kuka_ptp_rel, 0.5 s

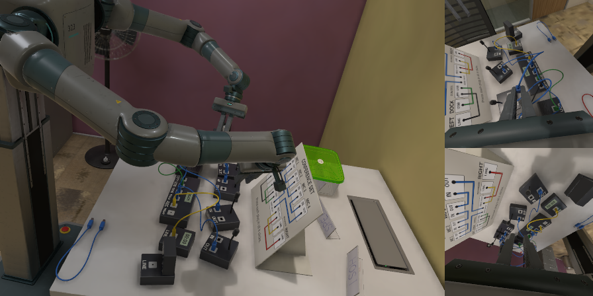R joints 76 28 -82 59 -66 84 91, 697 -130 286, -26 52 -81, -90 -44 0, 24. L joints 70 48 -88 94 108 -59 -66, 588 176 221, -10 -56 -82, -98 18 0, 11. Torso joints 818. Base. Camera 665 -1091 949, -4 86 -51, 98 14 15

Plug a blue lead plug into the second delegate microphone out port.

R: PTP_REL {A1 -0.08, A2 -0.14, A3 -0.01, A4 -0.40, A5 0.00, A6 0.05, A7 -0.27}
L: PTP_REL {A1 -5.34, A2 -5.26, A3 -1.58, A4 -7.62, A5 -4.20, A6 10.35, A7 6.03}
L: GRIP(0.0)
